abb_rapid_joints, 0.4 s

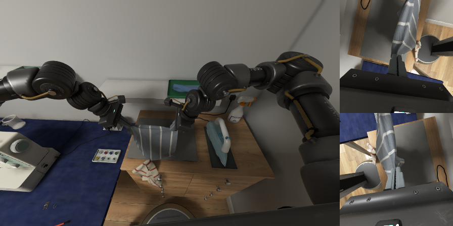R joints 99 24 -89 128 -70 -9 -67, 450 -48 1107, 21 38 -90, 97 -19 15, 2. L joints 101 44 -94 121 -63 8 -107, 481 158 1111, 10 -43 -90, -98 10 -15, 2. Torso joints 826. Base. Head -5 45. Camera 131 -7 1525, 70 -6 -71, -9 -100 0
T_ROB_R: MoveAbsJ [98.6,24.5,-88.7,127.7,-69.8,-8.6,-67.5], vmax, fine, tool0;
T_ROB_R: g_MoveTo 1.7;
T_ROB_L: MoveAbsJ [100.7,43.5,-93.7,120.8,-62.8,7.9,-107.0], vmax, fine, tool0;
T_ROB_L: g_MoveTo 1.8;
Set_torso [826.3];
Set_base [0.0,0.0,0.0];
Set_head [-5.0,45.1];

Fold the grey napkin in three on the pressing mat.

T_ROB_R: MoveAbsJ [100.4,24.9,-86.3,129.8,-69.4,-2.5,-65.6], vmax, fine, tool0;
T_ROB_R: g_MoveTo 2.8;
T_ROB_L: MoveAbsJ [104.0,44.2,-93.8,122.5,-63.8,14.8,-105.6], vmax, fine, tool0;
T_ROB_L: g_MoveTo 2.9;
Set_torso [827.1];
